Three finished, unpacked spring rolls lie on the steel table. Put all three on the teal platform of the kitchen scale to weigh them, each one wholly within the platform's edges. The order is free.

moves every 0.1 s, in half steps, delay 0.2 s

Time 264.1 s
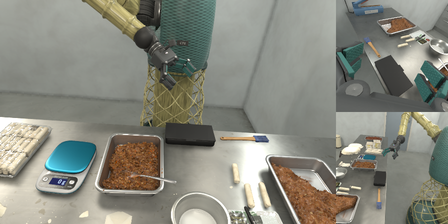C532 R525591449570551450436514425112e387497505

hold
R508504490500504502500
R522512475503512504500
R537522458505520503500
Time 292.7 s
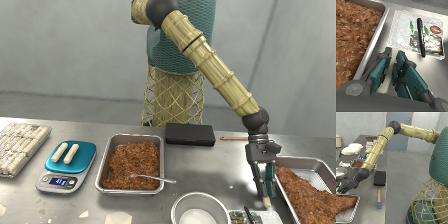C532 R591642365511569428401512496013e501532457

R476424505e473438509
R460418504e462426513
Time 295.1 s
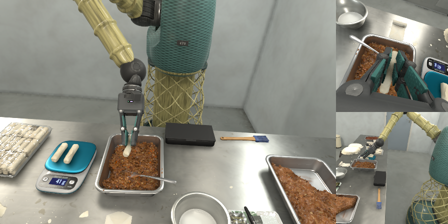C532 R479617386503570428400503498012e409497486

R398510522
R408520518
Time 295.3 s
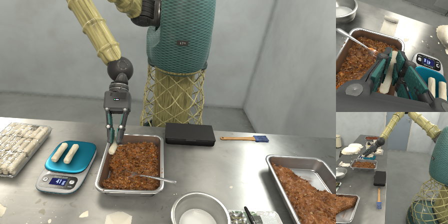C532 R468617388503570429400502498012e402496491

R419528516
R439528512
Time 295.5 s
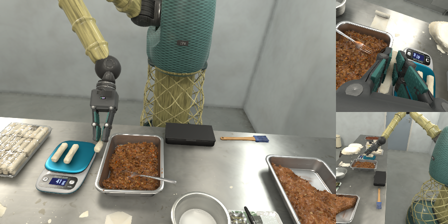C532 R456618390501570429400501499012e395497497

R457524508500502502500
R480512504
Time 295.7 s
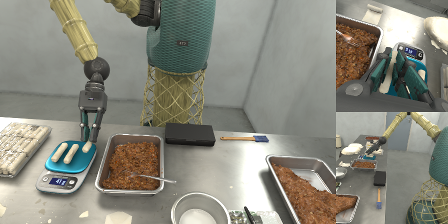C532 R447621392502570429400501499012e388500501

hold
hold
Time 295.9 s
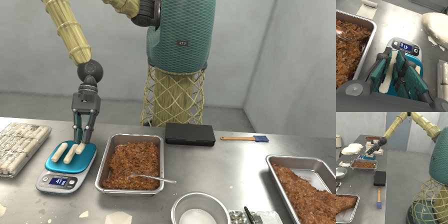C532 R442624393501570429400500499012e385503503

hold
R500500500
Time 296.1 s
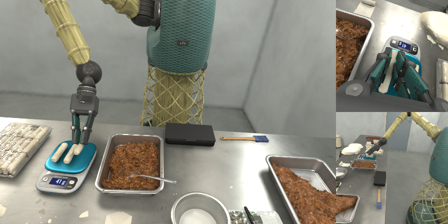C532 R441625393501570429400500499012e385503503

R500508500
R502520498500498500500
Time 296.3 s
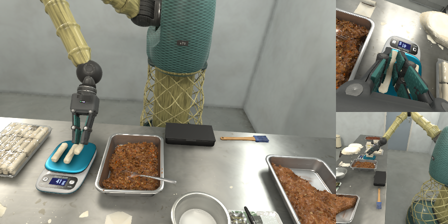C532 R441624393500570429400500499012e385503503

R501530494
R498534492
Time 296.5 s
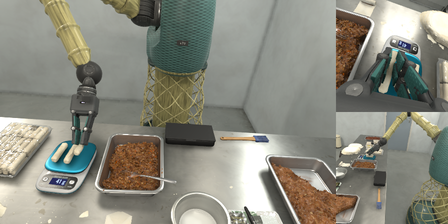C532 R441626393501570429400500499012e385503503

R499532494
R501524496
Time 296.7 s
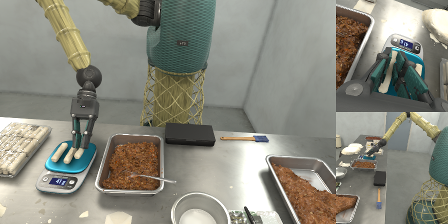C532 R441630392501571429400500499012e384506501

R502516498e502512491
R500508498e501504496
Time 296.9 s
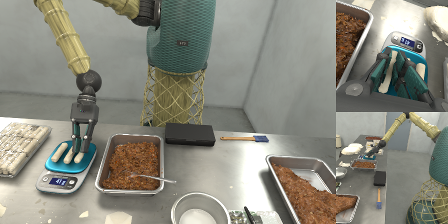C532 R441633391501571429400500498012e384510500

R500504500500500500512e500502498
hold
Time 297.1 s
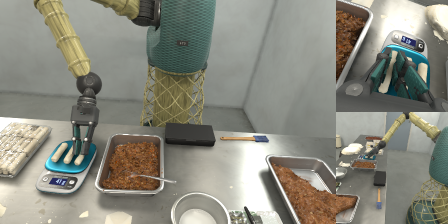C532 R441635391501570429400500499012e384511499

hold
hold
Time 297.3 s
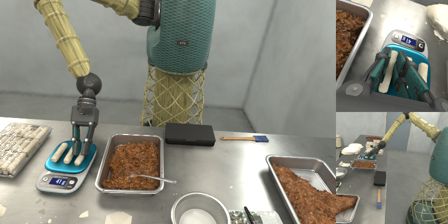C532 R441635391501570429400500499022e384511498

hold
hold
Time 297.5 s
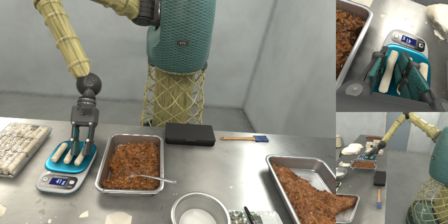C532 R441635391501570429400500499025e384511498

hold
R501482504
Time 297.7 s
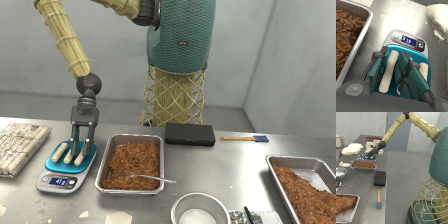C532 R441635391501570429400500499025e384511498

R502464510500500500505
R503446518
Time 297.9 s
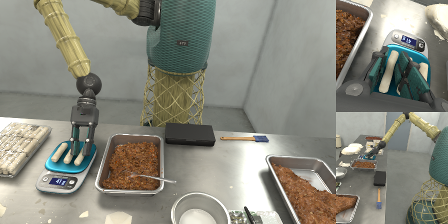C532 R441635391501571429400500499025e384511498

R503436526500500500540
R501432536500500500540
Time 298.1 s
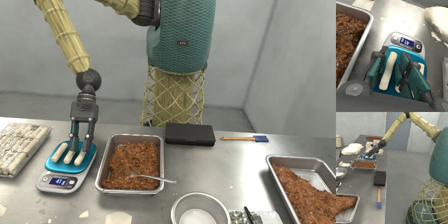C532 R441630392501570429400500498029e384508500

R500432545500500500540e495440550
R499436549500500502540
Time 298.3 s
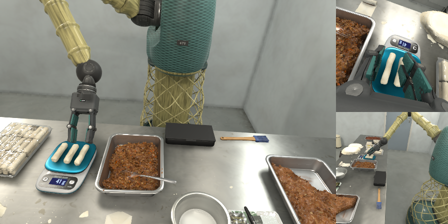C532 R441623395501570429400500498053e383503504

R503444546500500502531
R503456538
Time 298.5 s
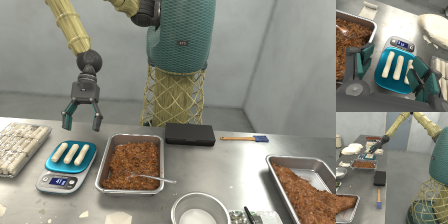C532 R441615401501570429400500498085e382497510

R499468527
R498482513
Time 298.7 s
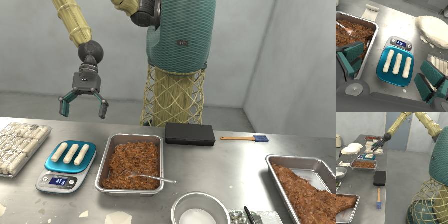C532 R441609406501570428400500498112e381492515

hold
R502500500
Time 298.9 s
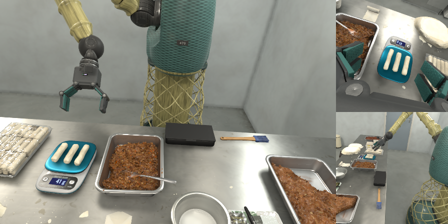C532 R441606408501570429400500498112e381489519

hold
hold
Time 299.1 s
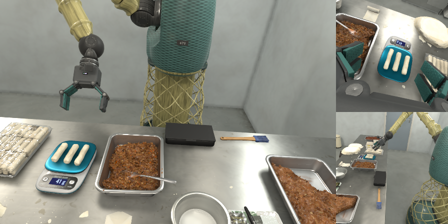C532 R441606408501570429400500498112e381488520

hold
hold
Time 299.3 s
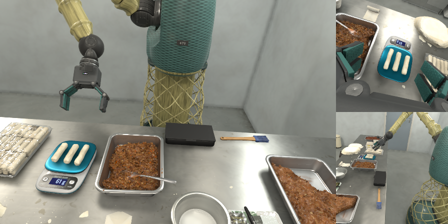C532 R441606408501570429400500499112e381488520

hold
hold
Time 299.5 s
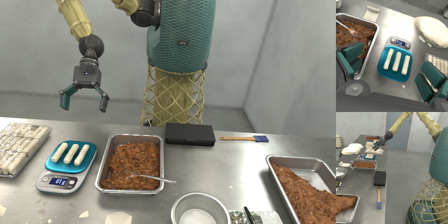C532 R441606408501570429400500499112e381488520

hold
hold
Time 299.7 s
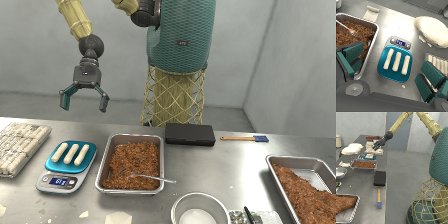C532 R441606408501570429400500499112e381488520

hold
hold
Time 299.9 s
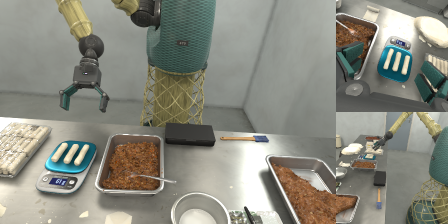C532 R441606408501570429400500499112e381488520

done
